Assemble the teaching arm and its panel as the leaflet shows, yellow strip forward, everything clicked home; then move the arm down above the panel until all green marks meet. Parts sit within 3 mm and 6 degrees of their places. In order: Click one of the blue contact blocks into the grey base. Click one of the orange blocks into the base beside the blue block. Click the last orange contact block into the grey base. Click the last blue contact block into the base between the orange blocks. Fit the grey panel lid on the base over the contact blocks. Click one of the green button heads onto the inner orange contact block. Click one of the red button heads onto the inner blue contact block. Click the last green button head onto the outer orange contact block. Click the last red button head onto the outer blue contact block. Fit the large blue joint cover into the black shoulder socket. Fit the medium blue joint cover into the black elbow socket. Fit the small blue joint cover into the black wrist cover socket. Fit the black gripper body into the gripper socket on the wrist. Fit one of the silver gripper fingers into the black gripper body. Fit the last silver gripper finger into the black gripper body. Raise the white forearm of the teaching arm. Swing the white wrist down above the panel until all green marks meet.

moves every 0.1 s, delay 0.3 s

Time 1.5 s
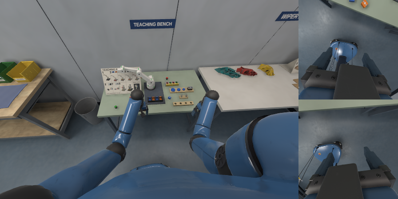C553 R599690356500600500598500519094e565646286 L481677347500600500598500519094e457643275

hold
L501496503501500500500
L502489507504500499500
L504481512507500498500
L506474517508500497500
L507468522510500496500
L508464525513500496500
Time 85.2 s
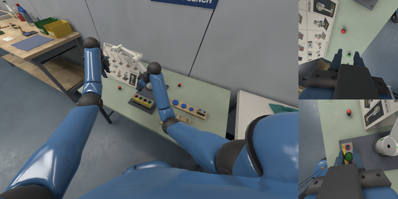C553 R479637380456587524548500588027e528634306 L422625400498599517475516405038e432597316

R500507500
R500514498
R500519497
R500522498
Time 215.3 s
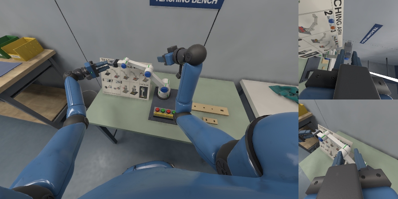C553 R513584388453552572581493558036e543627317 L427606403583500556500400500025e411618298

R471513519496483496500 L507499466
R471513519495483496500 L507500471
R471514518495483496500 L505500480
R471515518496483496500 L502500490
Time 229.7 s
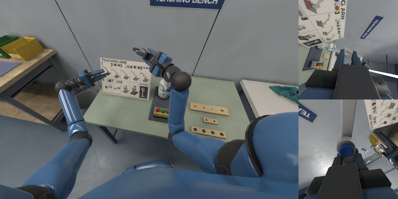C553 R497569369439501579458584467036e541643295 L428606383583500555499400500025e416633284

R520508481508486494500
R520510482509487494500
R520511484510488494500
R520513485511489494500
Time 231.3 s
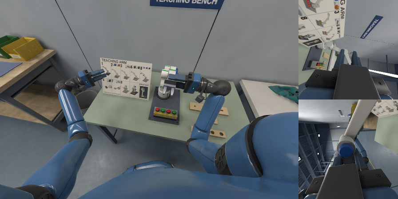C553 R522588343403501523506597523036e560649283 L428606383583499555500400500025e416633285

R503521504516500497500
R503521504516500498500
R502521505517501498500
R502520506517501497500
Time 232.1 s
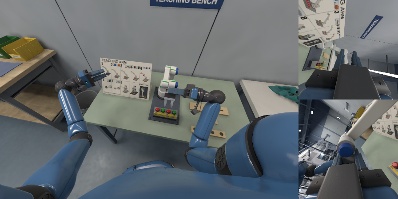C553 R523604342402500521515569570036e556652271 L428606383583499555500400500025e416633285

R502519510517501497500
R503519511516501497500
R503518512516500497500
R503517512516500497500
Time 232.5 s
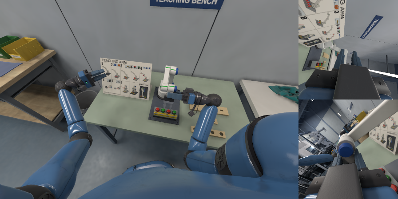C553 R523611343402500521519547586036e555653268 L428606383583499555500400500025e415633285

R502516512515501497500
R502515512513501498500
R502511511510501498500
R502507510507501499500
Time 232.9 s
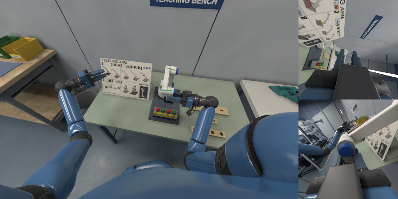C553 R524617345402500521520525595036e554653267 L428606383583499555500400500025e415633285

hold
R501502507
hold
R501501507
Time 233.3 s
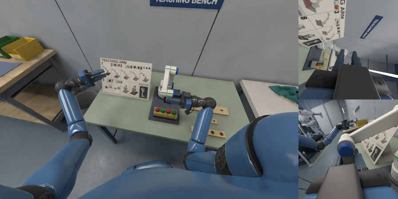C553 R524621346402500521521509597036e554653267 L428606383583499555500400500025e415633285

R501502507
R502503508501500500500
R502505509502500500500
R502506509502500500500
R502506509502500500500
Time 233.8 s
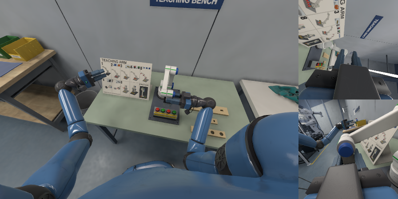C553 R524622347402500521520507598036e554653267 L428606383583499555500400500025e415633285

R503505509502500500500
R503504508502500500500
R502503508
hold
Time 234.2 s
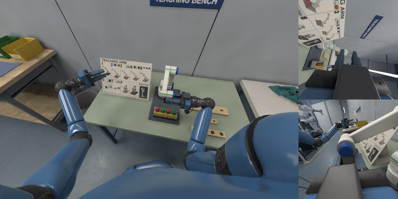C553 R525624348402500520520501598036e554653267 L428606383583500555500400500025e415633285

R501500504500501500500
R501500501
R500500500
hold
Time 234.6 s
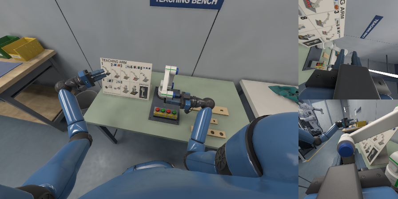C553 R525624348402500520520500598036e554653267 L428606383583500555500400500025e415633285

hold
R501500501500501500513
hold
hold
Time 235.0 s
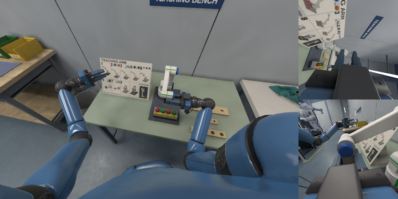C553 R525624347402500520520500598036e554653266 L428606383583500555500400500025e415633284

hold
hold
hold
R501499499 L500499500500500500540
R508499498 L500500500500500500540
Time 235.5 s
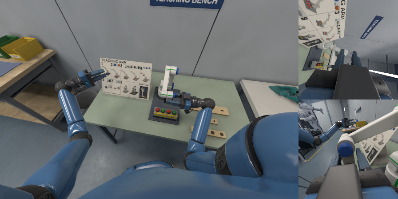C553 R525624347402500521521500598049e554653266 L428606383583500555500400500025e415633284

R516500496500500500540 L500500500500500500540
R524500495500500500540 L501500500500500500540
R529499494500500500540 L501499499500500500540
R533495493500499500538 L500499499500500500540
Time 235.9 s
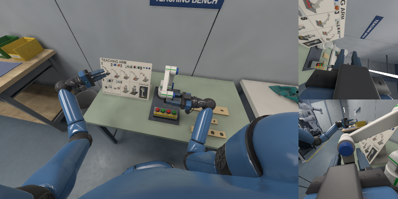C553 R527624347402500521521500598049e555653266 L428606383583500555500400500025e415633284

R534490492 L500500500500500500535
R532485493500500500500
R527481494
R520482495
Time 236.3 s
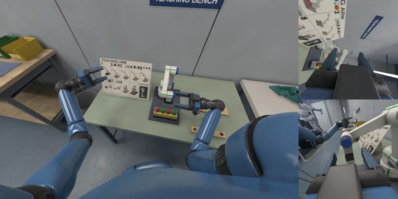C553 R541623344402500520520500598089e560652269 L428606383583500555500400500075e415633284

R513486497
R506492499
R502497500
hold
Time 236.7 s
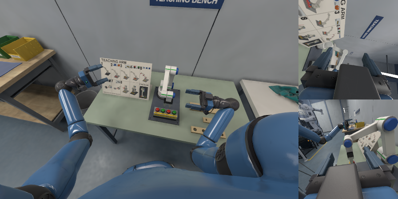C553 R552616341402500521521500598094e565650273 L428606383583500555500400500094e415633284

hold
hold
hold
hold
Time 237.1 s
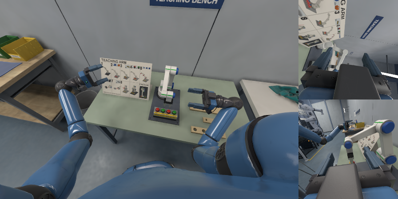C553 R553614341402500521521500598094e566650274 L429606383583500555500400500094e415633284

hold
hold
hold
hold
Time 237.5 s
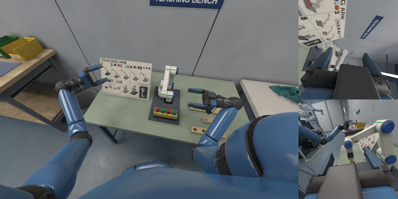C553 R553614341402500521521500598094e565650274 L429606383583500555500400500094e415633284

hold
hold
hold
hold
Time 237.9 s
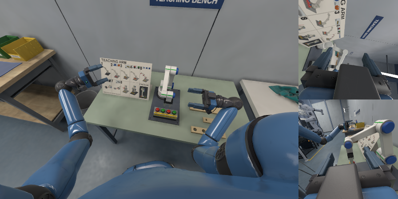C553 R553614341402500521521500598094e565650274 L429606383583500555500400500094e415633284

done
